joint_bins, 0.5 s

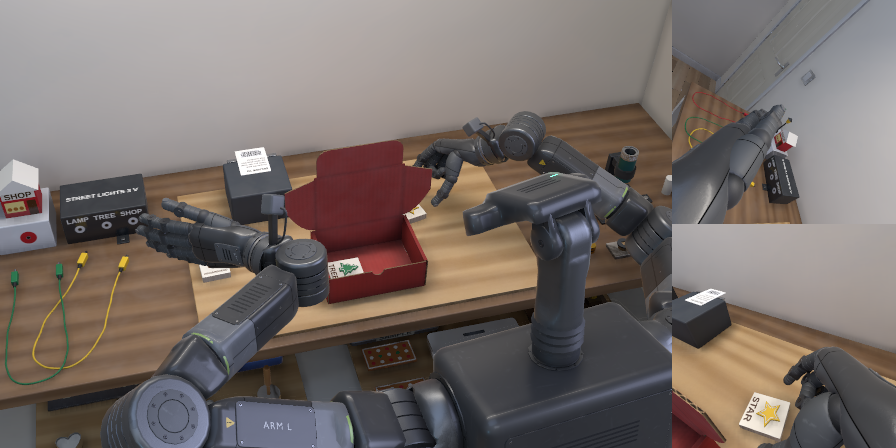R joints 82 34 -53 86 -107 64 -132, 647 -78 903, -8 59 -80, 99 12 -1, 47, tips 15 4 125, 15 89 126, 6 43 75, -10 40 66, -21 39 60. L joints 21 118 17 143 -134 82 7, 468 363 1134, 99 -12 -12, -10 -99 11, 29, tips 56 -104 74, 27 -143 97, 4 -153 102, -18 -145 97, -39 -121 88. Torso joints 153. Base. Camera -522 501 1986, 70 -24 -67, -32 -95 0

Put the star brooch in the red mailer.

130 124 128 120 129 127 123 125 128 128 128 128 128 128 128 128 128 128 128 128 128 128 128 128 128 128 128 128 128 128 77 128 128 128 128 128 128 128 128 128 128 128 128 128 128 128 128 128 128 128
